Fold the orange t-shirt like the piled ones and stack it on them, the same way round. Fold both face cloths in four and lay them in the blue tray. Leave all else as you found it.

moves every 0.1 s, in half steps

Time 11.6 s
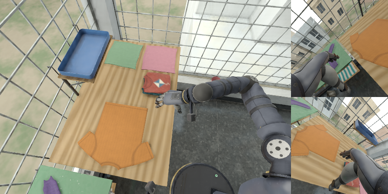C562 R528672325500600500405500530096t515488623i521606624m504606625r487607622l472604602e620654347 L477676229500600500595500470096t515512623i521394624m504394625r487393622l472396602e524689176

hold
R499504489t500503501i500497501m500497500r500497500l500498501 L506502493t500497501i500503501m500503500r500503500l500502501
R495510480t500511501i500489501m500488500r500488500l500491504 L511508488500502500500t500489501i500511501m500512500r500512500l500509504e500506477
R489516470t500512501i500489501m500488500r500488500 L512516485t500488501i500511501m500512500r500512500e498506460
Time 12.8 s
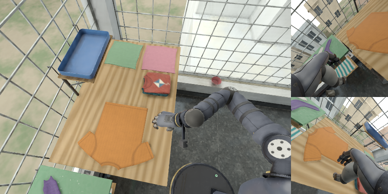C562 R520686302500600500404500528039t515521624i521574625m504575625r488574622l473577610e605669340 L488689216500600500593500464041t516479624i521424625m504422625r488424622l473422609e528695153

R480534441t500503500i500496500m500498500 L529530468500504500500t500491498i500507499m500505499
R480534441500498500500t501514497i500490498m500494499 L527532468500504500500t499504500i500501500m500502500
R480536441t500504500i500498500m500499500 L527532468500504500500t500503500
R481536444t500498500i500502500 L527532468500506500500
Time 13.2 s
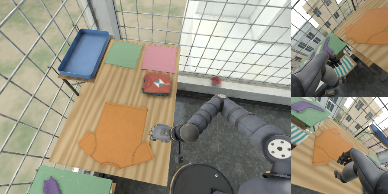C562 R516694289500600500404500527027t515528623i521568625m504571625r488573622l473575609e595677334 L494696210500600500592501461038t515480624i521427625m504426625r488425622l473423609e536699144

R483534446500498500500 L526530470t500502501
R483532446 L526528470500504500500i500499500
R482532448 L526528472500504500500
R483530452 L523526473500504498500
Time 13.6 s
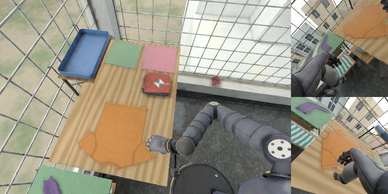C562 R512701278500600500403500526035t515522624i521572625m504572625r488573622l473575609e588683326 L500702203499600500591501458040t515481624i521426625m504425625r488425622l473423609e545701134

R486528457500498500500 L521524476
R487524462 L520522478500502500500
R488520466 L517520482500504500500
R491516471 L515516483
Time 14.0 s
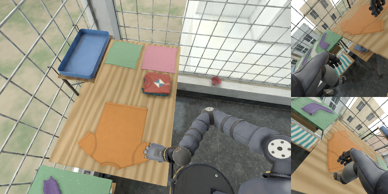C562 R509706269500600500403500525035t515522624i521572625m504572625r488573622l473575609e584687320 L504707199500600501590500456040t515481624i521426625m504425625r488425622l473423609e552702126

R491514477 L512512486
R495508486 L506506493
R499502496
hold
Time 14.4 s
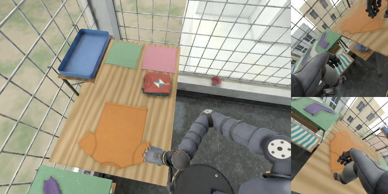C562 R508708267500600500403500525035t515522624i521572625m504572625r488573622l473575609e582689317 L505708197500600500590500456040t515481624i521426625m504425625r488425622l473423609e555701123

hold
B500500498
B500500492
B500500483
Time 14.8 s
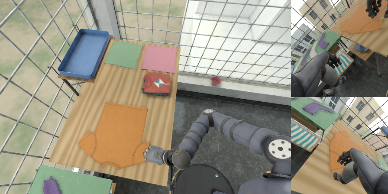C562 R509708268500600500404500527035t515522624i521572625m504572625r488573622l473575609e583689318 L505708199500600501589500455040t515481624i521426625m504425625r488425622l473423609e554701124

B500500474
R501500502 B500500465
L501500502 B500500457
L501500502500502502500 B500500450
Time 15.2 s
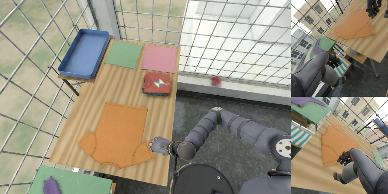C562 R517708280500600500407500537035t515522624i521572625m504572625r488573622l473575609e595689320 L505708212500600500583500445040t515481624i521426625m504425625r488425622l473423609e546702131

R502500500 B500500444
B500500438
B500500432
B500500427
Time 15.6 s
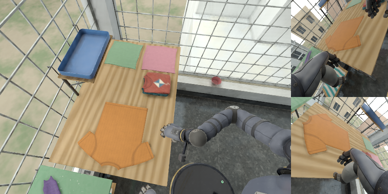C562 R533708298500600500416500555035t515522624i521572625m504572625r488573622l473575609e616689322 L507708233499600500571501429040t515481624i521426625m504425625r488425622l473423609e533701145

R501500502 B500500423
B500500421
B500500419
B500500418
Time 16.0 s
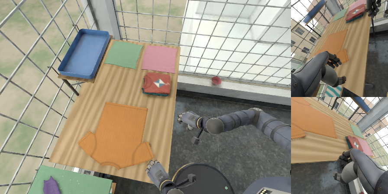C562 R557708316500600500432500573035t515522624i521572625m504572625r488573622l473575609e643689319 L517708258500600500552501414040t515481624i521426625m504425625r488425622l473423609e520701166

B500500418
B500500419
B500500420
B500500423
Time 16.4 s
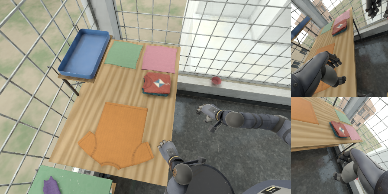C562 R585708327500600500452500587035t515522624i521572625m504572625r488573622l473575609e670689309 L532708281500600501529501404040t515481624i521426625m504425625r488425622l473423609e513701191

B500500428
B500500433
B500500438
R498498500 B500500444
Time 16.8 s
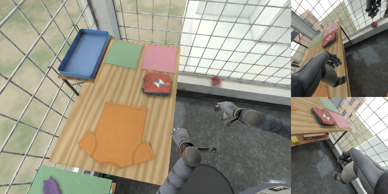C562 R609708330500600500470500595035t515522624i521572625m504572625r488573622l473575609e689689296 L548708296500600501510501400040t515481624i521426625m504425625r488425622l473423609e511701212

B500500451
B500500459
R498500500 B500500467
L498500500 B500500475
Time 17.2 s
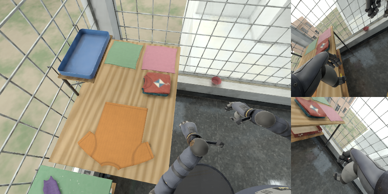C562 R623708330500600500481500598035t515522624i521572625m504572625r488573622l473575609e700689286 L559708303500600501498501400040t515481624i521426625m504425625r488425622l473423609e513701226

B500500484
R498500500 L498500500 B500500493
B504500499
B513500500
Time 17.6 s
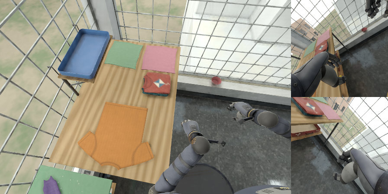C562 R625707331500600500483500599035t515522624i521572625m504572625r488573622l473575609e702689284 L560708305500600501496501400040t515481624i521426625m504425625r488425622l473423609e513701229

B523500501
L499502506498498500500 B534500501
B543500501
B551500501
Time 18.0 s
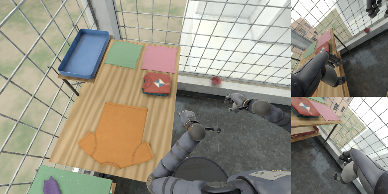C562 R623708347500600500483500599035t515522624i521572625m504572625r488573622l473575609e700689297 L558708321500600500497500400040t515481624i521426625m504425625r488425622l473423609e512701243

B557500501
B562500501
B566500501
B568500501
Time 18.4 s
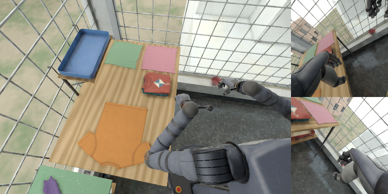C562 R620708374500600500483500599035t515522624i521572625m504572625r488573622l473575609e697689324 L555708348500600500497500400040t515481624i521426625m504425625r488425622l473423609e508701269

B568500501
B565500501
B561500501
B556500501
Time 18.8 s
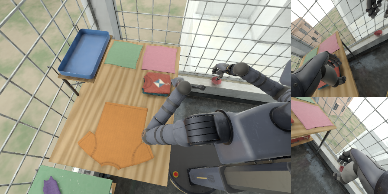C562 R616708402500600500483500598035t515522624i521572625m504572625r488573622l473575609e693689352 L551708376500600500498500400040t515481624i521426625m504425625r488425622l473423609e505701297

B550500501
B541500501
B532500501
B522500500
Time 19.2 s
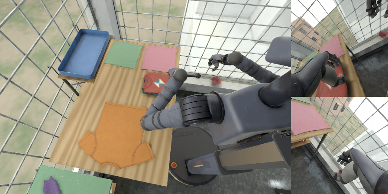C562 R613708419500600499482501598035t515522624i521572625m504572625r488573622l473575609e690689371 L548708393500600500498500400040t515481624i521426625m504425625r488425622l473423609e502701315

B511500500
B503500502
B500500508
B499500516
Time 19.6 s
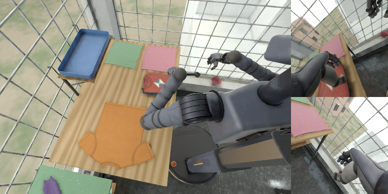C562 R611708420500600500481500598035t515522624i521572625m504572625r488573622l473575609e689689375 L547708393500600500499500400040t515481624i521426625m504425625r488425622l473423609e502701317

B499500525
R498500501 B500500533
R498500500500498500500 B500500541
R498500500 L499500498 B500500548
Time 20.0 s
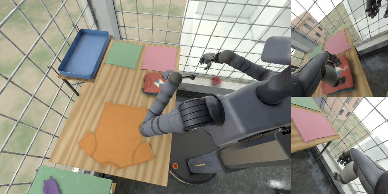C562 R598708420500600500470500595035t515522624i521572625m504572625r488573622l473575609e682689382 L537708386500600500510500401040t515481624i521426625m504425625r488425622l473423609e501701307

L499500498 B500500554
R498498500 B500500560
B500500566
R498500500 B500500571
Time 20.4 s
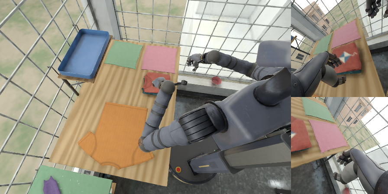C562 R575708417500600500452500588035t515522624i521572625m504572625r488573622l473575609e665689395 L522708372500600500528500404040t515481624i521426625m504425625r488425622l473423609e501701288

B500500575
B500500578
B500500580
B500500582
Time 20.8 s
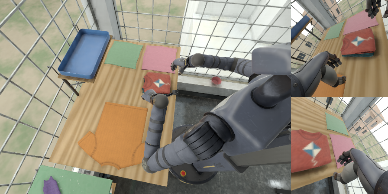C562 R547708407500600500433500574035t515522624i521572625m504572625r488573622l473575609e641689406 L507708350500600500550500414040t515481624i521426625m504425625r488425622l473423609e506701264

L500500498 B500500583
B500500583
B500500582
B500500580
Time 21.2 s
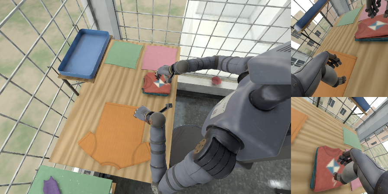C562 R522708389500600500417500555035t515522624i521572625m504572625r488573622l473575609e613689412 L497708324500600500570500429040t515481624i521426625m504425625r488425622l473423609e517701240

B500500578
B500500574
B500500570
B500500565
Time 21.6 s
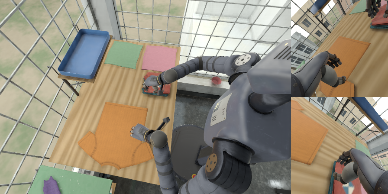C562 R504708369500600500407500536035t515522624i521572625m504572625r488573622l473575609e587689411 L494708299500600500584500446040t515481624i521426625m504425625r488425622l473423609e533701222

B500500560
B500500553
L500500502 B500500547
B500500540
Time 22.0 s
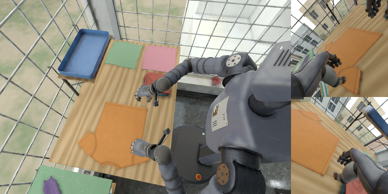C562 R495708352500600500402500520035t515522624i521572625m504572625r488573622l473575609e568689406 L495708282500600500592500460040t515481624i521426625m504425625r488425622l473423609e546701211

R501500502 B500500532
B500500524
B500500516
R501500502 L500498502 B500500507
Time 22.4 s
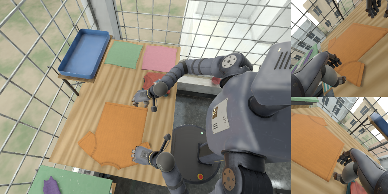C562 R491708345500600500401500514035t515522624i521572625m504572625r488573622l473575609e560689403 L496708275500600500594500466040t515481624i521426625m504425625r488425622l473423609e553701207

hold
hold
hold
hold
R502506499 L506506501
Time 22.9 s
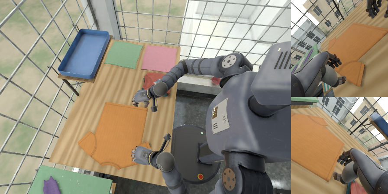C562 R492708345500600500401500514035t515522624i521572625m504572625r488573622l473575609e560689403 L496708275500600500594500466040t515481624i521426625m504425625r488425622l473423609e553701207

R502514499500502500500 L512514503500502500500
R504520499 L515520504
R504524499500502500500 L517526504500504500500
R504530499500504500500 L517528504
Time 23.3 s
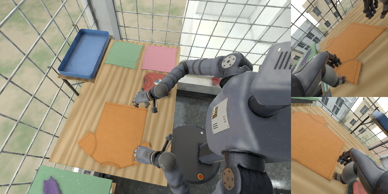C562 R492712345500600500401500515035t515522624i521572625m504572625r488573622l473575609e562690403 L499712276500600500593500464040t515481624i521426625m504425625r488425622l473423609e557702206

R505532497 L515532504500502500500
R505532497500502500500 L514534503500502500500
R502534499502502500500 L510536502
R500538500 L504538501
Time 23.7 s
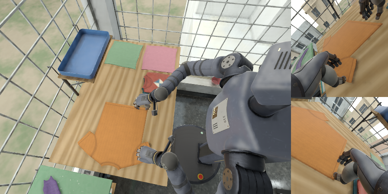C562 R493719345500600500402500517035t515522624i521572625m504572625r488573622l473575609e565693402 L502719277500600500593500463040t515481624i521426625m504425625r488425622l473423609e563702204

R500540500 L502540500
R500536500 L500536500
R502532500 L500532500
R502524500 L500524500
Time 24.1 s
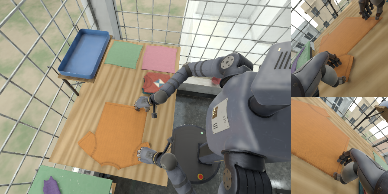C562 R493728345500600500402500517035t515522624i521572625m504572625r488573622l473575609e569695402 L502728277500600500593500463040t515481624i521426625m504425625r488425622l473423609e567702203

R500516500 L502516500
R500512500 L500510500
R500508500 L500508500
hold
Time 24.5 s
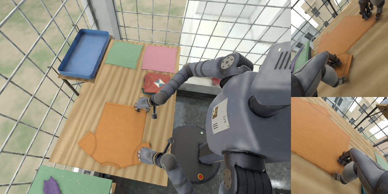C562 R493729345500600501402500518035t515522624i521572625m504572625r488573622l473575609e569695402 L502729277500600500593501463040t515481624i521426625m504426625r488425622l473423609e568702203

R500506500 L500506500
Ri500501501
Lm500500501
Rt500500501
Rm500501501 Li500500501
Ri500502500
Rt500504500i500496500m500497500r500495500l500497500 Lt500496500i500503500m500504500r500504500l500503500
R498506501t500506500i500495500m500495500l500496500 L496506499t500495500i500506500m500505500r500505500l500504500
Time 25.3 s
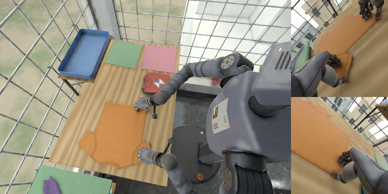C562 R493729345499600500402499518034t515522625i521571625m504572625r488572622l473574609e569695402 L502729277499600501593501463039t515480624i521426626m504426625r488425622l473423609e568703203

R496506501m500495500r500495500l500496500 L494506500m500505500r500505500l500504500
R496506501t500506500i500494500m500495500r500495500l500496500 L493506502t500495500i500506500m500505500r500505500l500504500
R496506501t500506500i500494500m500495500r500495500l500495500 L493506502t500496500i500506500m500505500r500505500l500505500
R494506500i500494500m500495500r500495500l500495500 L494506500t500496500i500506500m500505500r500505500
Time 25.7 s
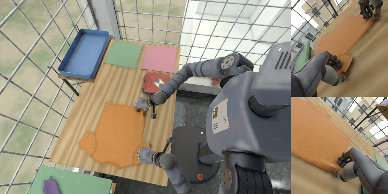C562 R492729345499600500402499517021t515529625i521565626m504566625r488565622l472569609e569695401 L500729278499600501593501463027t515475625i521433626m504433625r488432622l472429609e567703204

R494506500t500506500i500494500m500495500r500494500l500495500 L496506501t500495500i500506500m500505500r500505500l500505500
R495506503t500506500i500494500m500495500r500495500l500494500 L495506503t500495500i500506500m500505500r500505500l500505500
R495506503t500506500i500494500m500495500r500494500l500494500 L495506503t500495500i500507500m500505500r500505500l500505500
R496506501t500506500i500493500m500495500r500494500l500494500e495496503 L495506503t500495500i500506500m500505500r500505500l500506500
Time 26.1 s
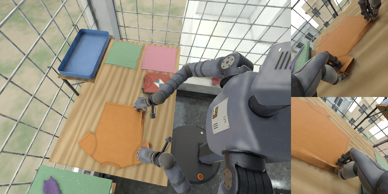C562 R490729345499600500402499517009t515535625i521558626m504559625r488559622l472562610e568695401 L499729278499600501593501463016t515471625i521440626m504439625r488438622l472435609e566703205

R496508501t500507499i500493499m500495500r500494500l500494500 L495506503t500495500i500507500m500505500r500505500l500506500
R495508503t500507499i500493499m500495500r500494500l500494500 L494506500t500495500i500507499m500505500r500505500l500506500
Rt500508499i500493499m500495500r500494500l500494500 L496506501t500494500i500507499m500505500r500505500l500506500
Rt500503499m500494500r500494500l500494500 L498506501t500494500i500507499m500505500r500505500l500506500
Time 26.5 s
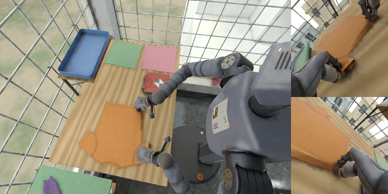C562 R489729345499600500402499517001t515537626i521553626m504555626r487551622l472555610e567694401 L498729279499600501593501463004t515465625i521447626m504445625r488444622l472442610e565703205

Ri500494499m500494500l500494500 Lt500494500i500506499m500505500r500506500l500506500
Ri500497499m500493499 Lt501493500m500505500r500506500l501506500
Rt501513496i499494498m500498498 Lt501496499m500505500r500506500l501505500
Rt502527490i499489495m501496496 Lt501490497i499505498m500502499
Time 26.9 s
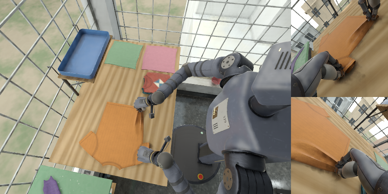C562 R489729345499600500402499517000t515535626i521550625m504550626r487547622l472549610e567694401 L498729279499600500593501463000t514463626i521449626m504449626r487451622l472449610e565703206

Rt504538483i498483492m501493495 Lt503476491i498512495m500505497
Rt505539481i498480491m501491495 Lt505465484i498518492m501508495
Lt506461481i498521490m501509495
Lt506462481
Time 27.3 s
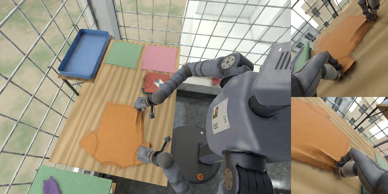C562 R489729345500600500402499517000t514539625i521551626m505551625r487547622l472549610e567694401 L498729279499600500593501463000t514462625i520449626m505450625r488453622l473451610e565704206

hold
R500506502
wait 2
L500502500
R500504502 L498498500499500498500
R500502502499500498500 L498492501
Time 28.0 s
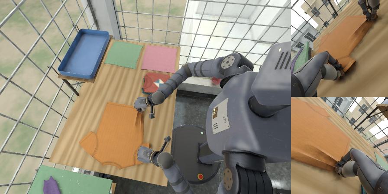C562 R489729345500600500402500517000t514539625i520551626m505551625r487547622l472549610e567694401 L498729279500600500593500463000t514462625i521449626m505450625r488453622l473451610e564704206

R500500502 L496484501
R499496504499500496500 L496480501500498498500
R498494501 L494480500
R498494500499500496500 L491478502499498498500
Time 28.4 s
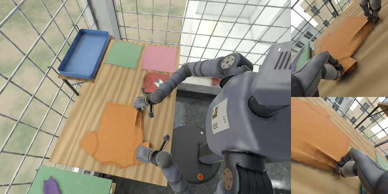C562 R489729345502600499402502517000t514539625i520551626m505551625r487547622l472549610e566694401 L497726279501600500593499463000t514462625i521449626m505450625r488453622l473451610e562704207

R498492500500500494500 L489476503497496495500
R498492501500500494500 L489476503497496495500
R498492501498500491500 L485478502499496496500
R498492501498500491500 L483476504500496494500
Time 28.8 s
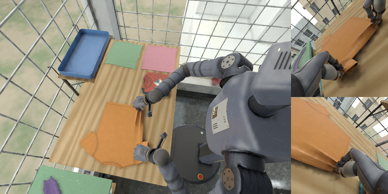C562 R489727346508600499402508517000t514539625i520551626m505551625r487547622l472549610e564693401 L494720279504600499594495466000t514462625i521449626m505450625r488453622l473451610e556704211

R496492501498500491500 L480476505498496493500
R494492500499500489500 L474478506496496493500
R491492502497500487500 L466478506496494491500
R491492502498500485500 L457476506497494487500
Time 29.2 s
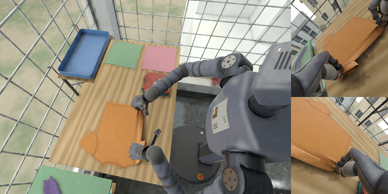C562 R488725346516599497403516517000t514539625i520551626m505551625r487547622l472549610e560692399 L489715280511599497595489470000t514462625i521449626m505450625r488453622l473451610e547704216

R489492501498500485500 L452476508495494486500
R487496501498500483500 L450482510495492486500
R487496503496500483500 L450488510495492486500
R489498503496502483500 L450494508495492486500
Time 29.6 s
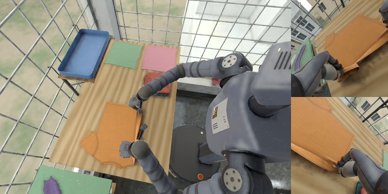C562 R486724346528596495406528517000t514539625i520551626m505551625r487547622l472549610e555690397 L479711282522597494594478475000t514462625i521450626m505450625r488453622l473451610e534700225

R487498503496500483500 L450500508498492485500
R487502501497500481500 L450508508498492485500
R487502501497500481500 L450514508496490484500
R487502503497500481500 L452518508497490487500
